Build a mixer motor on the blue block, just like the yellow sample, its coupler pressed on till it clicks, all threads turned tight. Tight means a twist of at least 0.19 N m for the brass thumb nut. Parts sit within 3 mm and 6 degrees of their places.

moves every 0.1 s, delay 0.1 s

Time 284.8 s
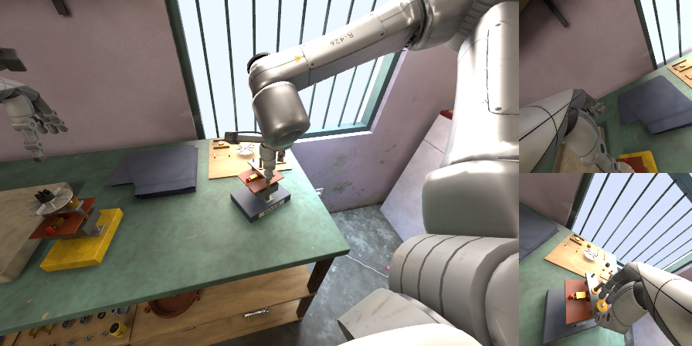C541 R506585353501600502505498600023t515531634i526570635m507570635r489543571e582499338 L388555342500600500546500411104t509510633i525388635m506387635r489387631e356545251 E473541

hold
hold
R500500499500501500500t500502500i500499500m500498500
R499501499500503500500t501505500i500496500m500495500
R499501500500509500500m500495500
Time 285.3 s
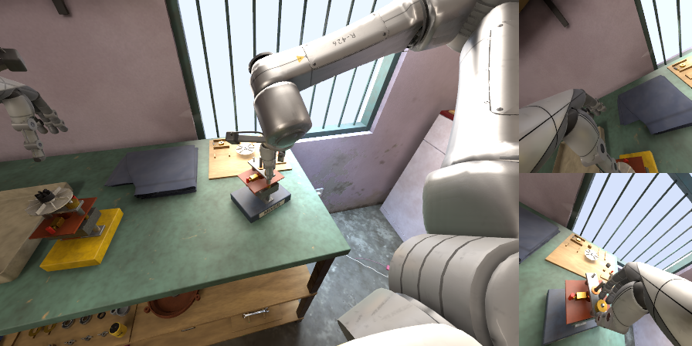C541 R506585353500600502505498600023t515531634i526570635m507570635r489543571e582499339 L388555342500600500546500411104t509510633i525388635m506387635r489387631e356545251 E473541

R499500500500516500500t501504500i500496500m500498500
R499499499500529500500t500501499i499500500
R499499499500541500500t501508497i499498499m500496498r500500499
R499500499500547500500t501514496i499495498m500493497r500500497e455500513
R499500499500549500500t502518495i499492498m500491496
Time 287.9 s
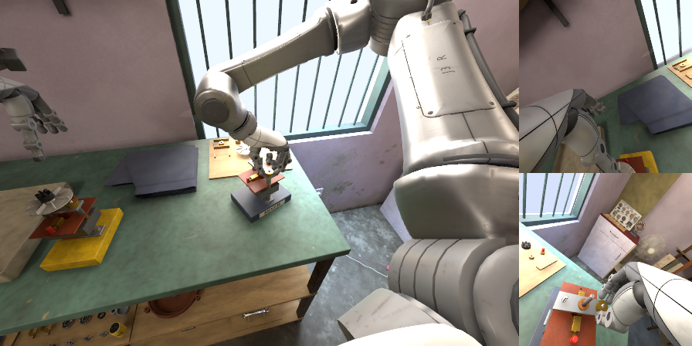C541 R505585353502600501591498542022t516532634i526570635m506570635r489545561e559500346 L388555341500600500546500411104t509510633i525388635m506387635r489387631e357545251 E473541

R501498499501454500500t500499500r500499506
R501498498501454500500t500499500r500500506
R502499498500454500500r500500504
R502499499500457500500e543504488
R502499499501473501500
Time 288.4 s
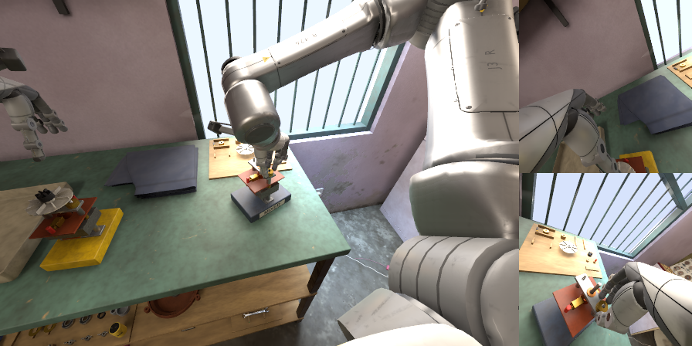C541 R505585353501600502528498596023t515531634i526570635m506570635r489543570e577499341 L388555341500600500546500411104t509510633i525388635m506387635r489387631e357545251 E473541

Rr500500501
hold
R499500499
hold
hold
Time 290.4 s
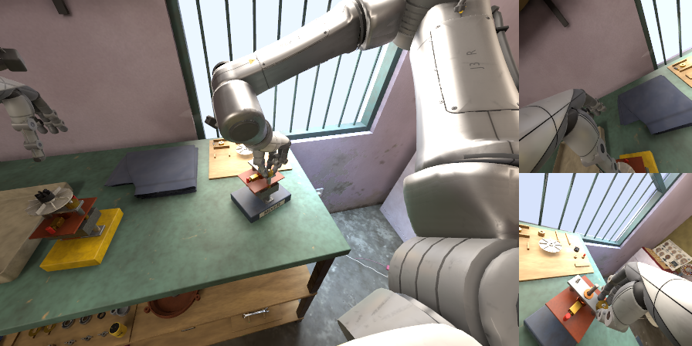C541 R505586353501600502570498571013t516536634i526565635m507566635r489544563e561499345 L388555341500600500546500411104t509510633i525388635m506387635r489387631e357545251 E473541

R501500499499522500500t503533485r500501498e486503504
R501499499499522500500t503533485
R500499499500523500500t503530487i496486494m498484492r500501499
R500499499500523500500t503533485i496484493m498482491r500501499
R500499499500522500500t503530487i497486494m499484492
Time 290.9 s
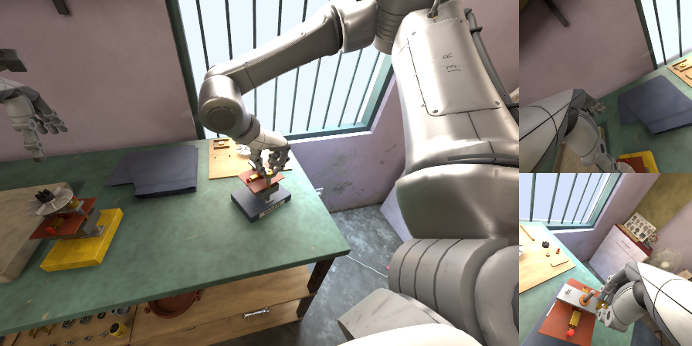C541 R505586353502600501592498540013t516536634i526565635m507566635r489546561e557500347 L388556341500600500546500411104t509510633i525388635m506387635r489387631e357545251 E473541

R501499499500522500500t503533485i497483493m500482491
R501499499500523500500t502530487i497485494m499484492
R501499499500523500500t501523491i497489496m498487494
R501499500500521500500t501523491e497504502
R501499499500513501500t502525490i497488496m499486494
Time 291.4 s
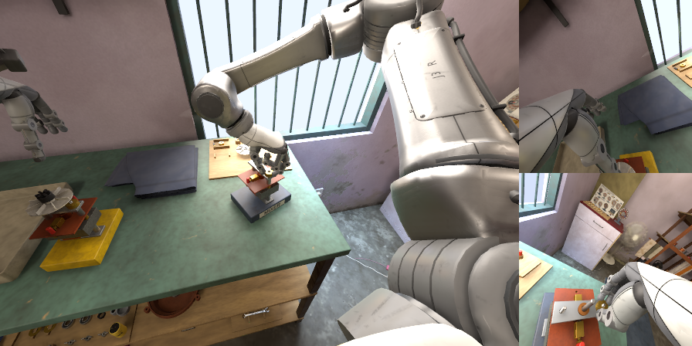C541 R505586353503600500600497495014t516536634i526565635m507566635r489546560e555504349 L388556341500600500546500411104t509510633i525388635m506387635r489387631e357545251 E473541

Rt501524491i497489496m500487495
Rt501524491
Rt502527489i497487495m499486493
Rt501522492i498489496m499488495
Rt500508498i500496499m500496499
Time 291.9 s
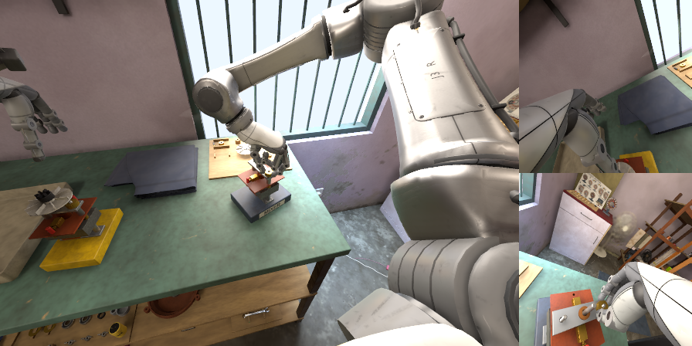C541 R505586353502600500599498487014t516536634i525565635m506566635r489546560e555504349 L388555341500600500546500411104t509510633i525388635m506387635r489387631e357545251 E473541

Rt500499500i500501500m501500500
Rm500501500
Ri500501500m500501500
Rt500500499i500501500m500501500
Rt500498500i500503500m500503500
Rt499496500i500504500m500505500
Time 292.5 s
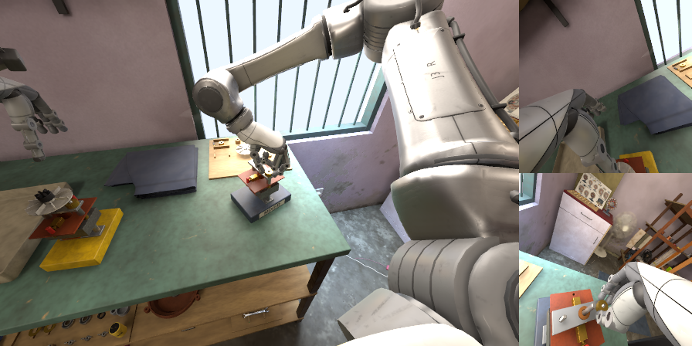C541 R505586353502600500599498487019t516533634i526568635m507568636r489546560e555504349 L388555341500600500546500411104t509510633i525388635m506387635r489387631e357545251 E473541

Rm500504500
Rm500501500r500498504
Rr500499506
Rr500499507
Rr500499506
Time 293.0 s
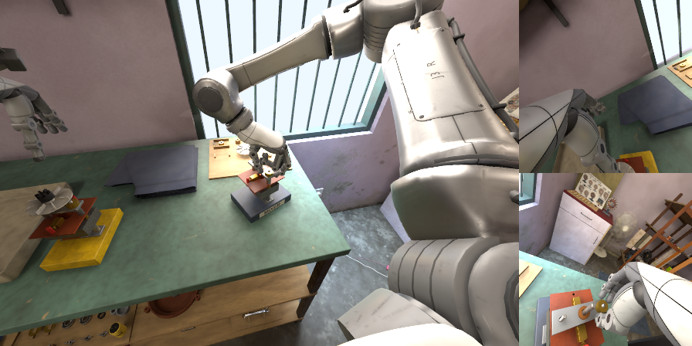C541 R505586353502600500599498487026t515529634i526571635m507572636r489545563e555504349 L388555341500600500546500411104t509510633i525388635m506387635r489387631e357545251 E473541

Rr500499505
hold
R500499499500499500500
R500498499500495500500
R501497499500488500500r500499501
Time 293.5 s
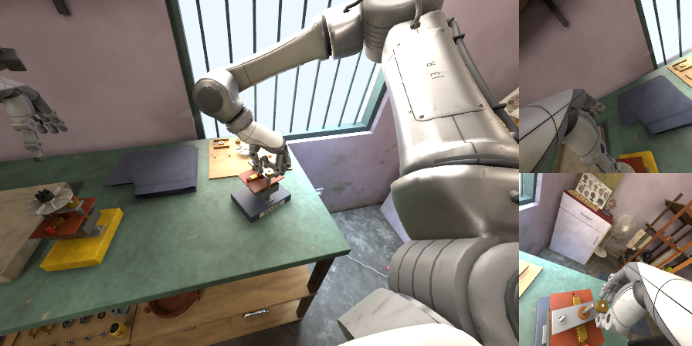C541 R505585353502600500599498489026t515529634i526571635m507572636r489544571e555503349 L388555341500600500546500411104t509510633i525388635m506387635r489387631e357545251 E473541

R501498499501473500500e496485492
R501499498501457500500e498479488
R500498497500449500500
R501498498500448500500
R502499499501448500500e526493491
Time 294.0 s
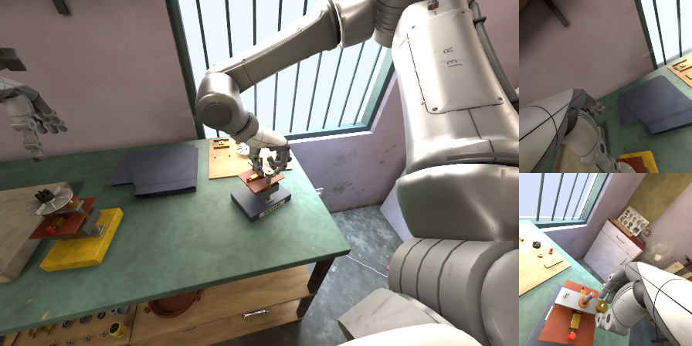C541 R505585353501600501585498552026t515529634i526571635m507572636r489543572e560497344 L388555341500600500546500411104t509510633i525388635m506387635r489387631e357545251 E473541

R502500499501448500500
R501499498500448500500e547507491
R501498498500452500500
R502499499501470501500
R501499499501489501500
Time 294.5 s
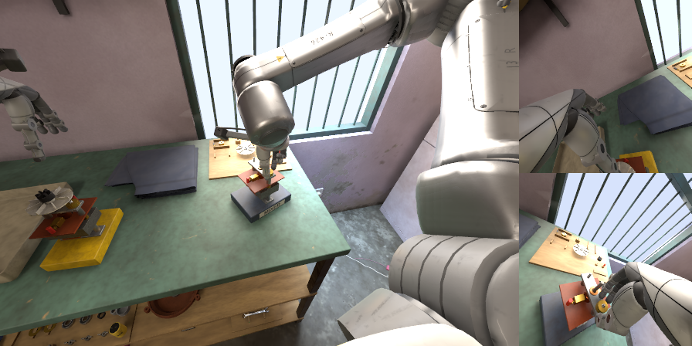C541 R505585353501600502512498599026t515529634i526571635m507572636r489543572e580498339 L388555342500600500546500411104t509510633i525388635m506387635r489387631e356545251 E473541

hold
hold
hold
hold
R501500499t500502501i500497500m500496500
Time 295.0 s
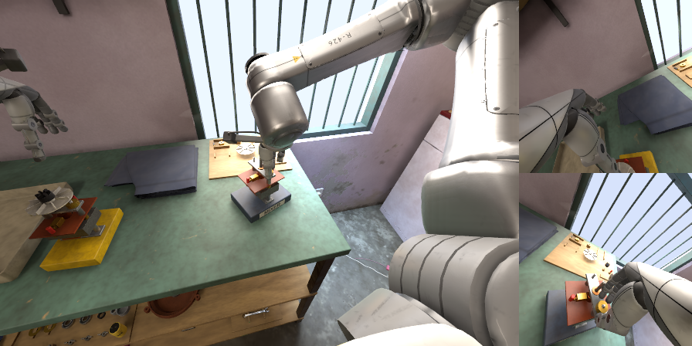C541 R505585353500600502508497600026t515529634i526571635m507572636r489543572e581499339 L388555342500600500546500411104t509510633i525388635m506387635r489387631e357545251 E473541

R501501499t501504501i500495500m500494500
R500501499500501500500i500495500m500494500
R500500499500502500500t501506500i500495500m500497500
R500500499500503500500t501506500i500499500m500500499
R500500499500505500500t501508498i499497499m500495498
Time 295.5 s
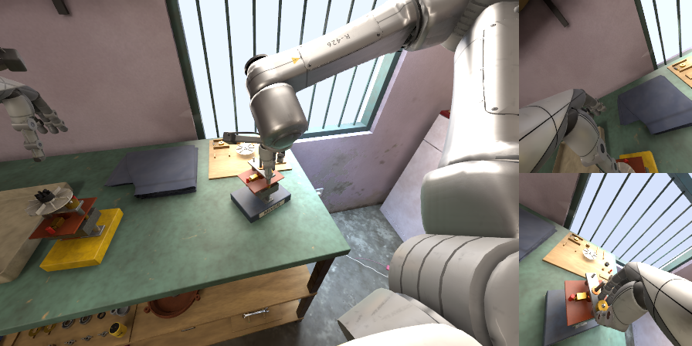C541 R505586353500600502510498599017t516533635i526566636m507567636r489543572e580499339 L388555342500600500546500411104t509510633i525388635m506387635r489387631e357545251 E473541

R500499499500512500500t502521492i498490496m499488495r500501497
R500499499500519500500t504531486i497484494m499483492r500500497
R500499499500522500500t502525490i498487496m499486494r500500497
R500499499500523500500t502525490r500500497e474497506
R500499499500523500500t503528488i497486495m500485493r500500497
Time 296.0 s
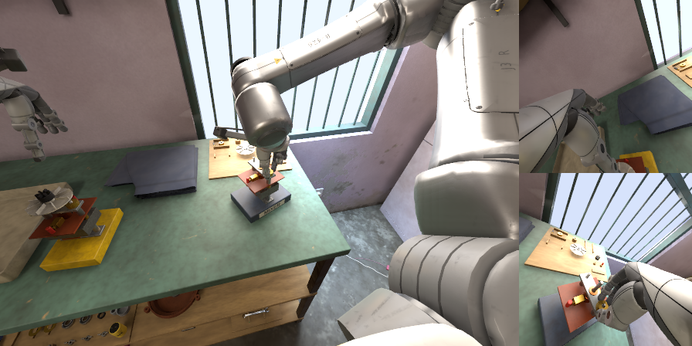C541 R506586353500600502534498594014t516536634i526565635m506566635r489543569e573498342 L388555342500600500546500411104t509510633i525388635m506387635r489387631e357545251 E473541

R500499499500523500500t502527489i497487495m500486494r500500497
R500499499500523500500t502525490r500501497
R500499499500523499500t503528488i497486494m499484493r500501497
R500499499500522499500t502527489i497487495m499485493r500501497
R500499499500522500500t502525490i498488496m499486494r500501497e485502504
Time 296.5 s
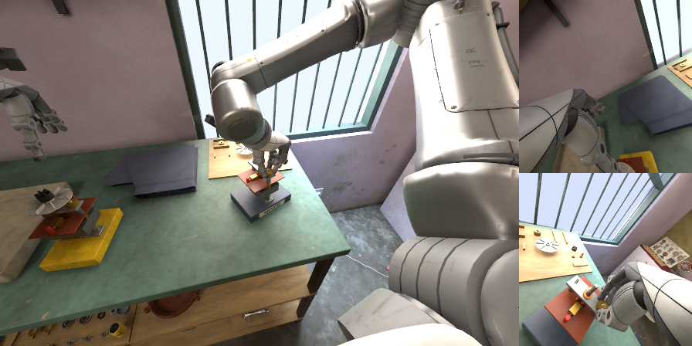C541 R505585353501600502570498572014t516535634i526565635m507566635r489544564e562498344 L388555341500600500546500411104t509510633i525388635m506387635r489387631e357545251 E473541

R500499499500523501500t502525491
R501499499500523500500t502525491r500501499
R501499500500523500500t502528489i497486495m499484493r500502499
R500499500500523500500t502527489i497487495m499486493
R500499499500523500500t503531487i497486495m499484493
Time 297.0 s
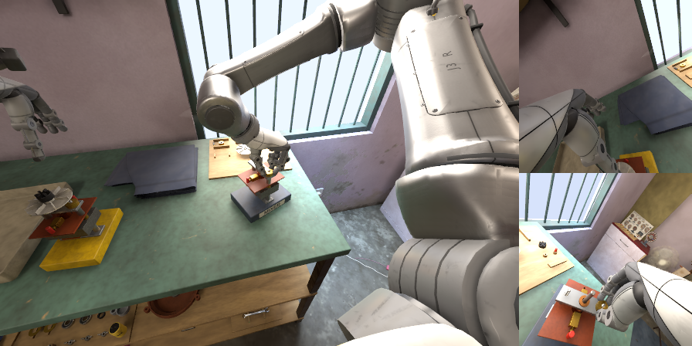C541 R505585353502600501593498537014t516535634i527564635m507566635r489546560e556499346 L388555341500600500546500411104t509510633i525388635m506387635r489387631e357545251 E473541

R500499500500523500500t503534485i496485494m499482492
R501499500500523501500t503535484i496484493m499482491e496504503
R501499500500523501500t503535484
R501499499500523500500t503535484
R501499499500521500500t503535484m499481491
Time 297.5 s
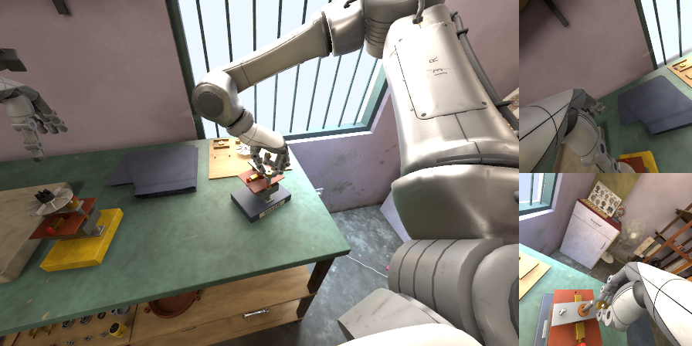C541 R505586353502600500600498491013t516536634i526564635m507566635r489547560e554503348 L388555341500600500546500411104t509510633i525388635m506387635r489387631e357545251 E473541

R500499499500513500500t503535484
R501499499500505501500t503535484
Rt503535484
Rt503535484
Rt502527489i497488495m498486493
